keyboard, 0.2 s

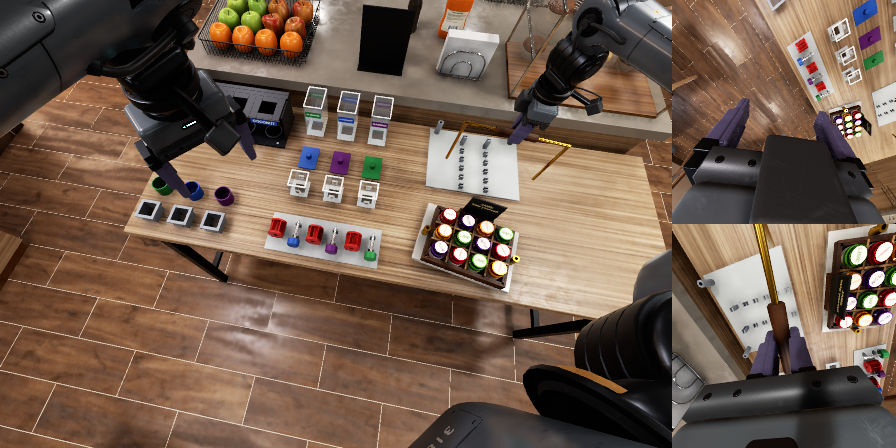R 441 599 505, 0 100 1, -30 1 -95, 19. L -170 362 248, 0 100 0, 80 0 60, 94. Base. Camera 1606, 0 91 40, 100 0 0

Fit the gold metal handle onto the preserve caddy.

R> a14 r1 s43 e1 x19
